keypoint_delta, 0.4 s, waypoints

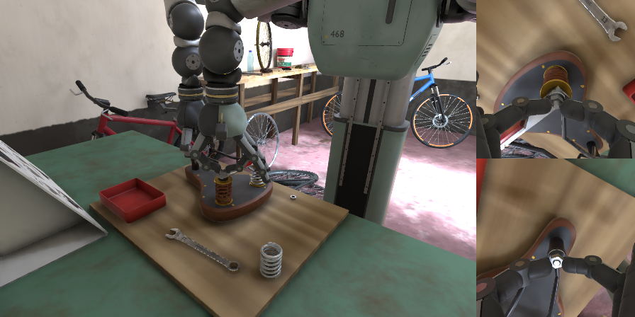R -115 278 666, -1 100 0, 21 0 98, 9, tips 0 -13 128, 23 90 139, 0 14 130, -23 88 141. L -30 250 506, -1 100 2, -100 -1 4, 8, tips 0 14 129, 23 -87 141, 0 -12 131, -23 -89 140. Base. Camera 368, 0 40 92, 100 0 0

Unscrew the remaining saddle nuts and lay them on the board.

R499501501496500495506500502t500499500i500501499m500500501r500504497 L499501499497500508504500492t500501500i500497498m500501500r500496498 B500500500
